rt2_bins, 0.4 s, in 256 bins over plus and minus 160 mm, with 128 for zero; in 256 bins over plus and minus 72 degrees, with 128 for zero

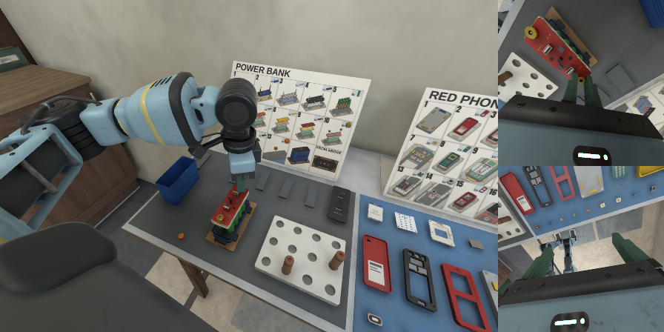R 371 -313 229, 0 0 -100, 0 -100 0, 110. L 484 214 97, 0 1 -100, 78 62 1, 14. Base. Head 28 43. Camera 203 39 466, 64 34 -68, 47 -88 0

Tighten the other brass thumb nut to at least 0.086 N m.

0 128 128 128 128 128 128 0 128 128 128 128 128 129 189 128 128 128 128 128
